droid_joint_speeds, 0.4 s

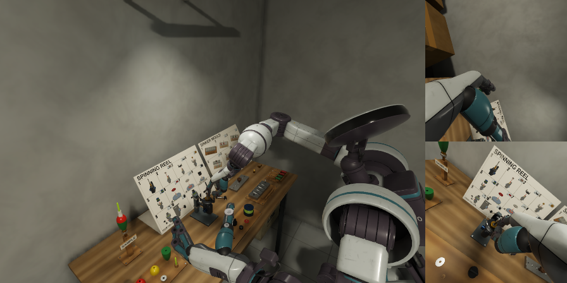R joints 136 15 -90 110 73 -93 92, 632 157 146, -17 -5 -98, 98 2 -17, 0, tips 45 96 117, 38 141 148, 7 50 80. L joints 29 43 74 134 89 -75 100, 451 530 409, 68 -72 12, -72 -65 24, 119, tips 21 14 152, 30 -130 154, 6 -130 154. Torso joints 294. Base. Camera 169 866 817, 54 -73 -41, -81 -58 -3

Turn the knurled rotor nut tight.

[0.02, -0.05, -0.02, 0.03, 0.02, 0.00, 0.07, 1.00, 0.000, 0.000, 0.000, 0.002, -0.012, 0.004, 0.000, 0.000, 0.000, 0.00, 0.00, 0.00, 0.00, 0.00, 0.00, 0.00, 0.00, 0.000, 0.000, 0.000, 0.000, 0.000, 0.000, 0.000, 0.000, 0.000, 0.000, 0.000, 0.000, 0.000]
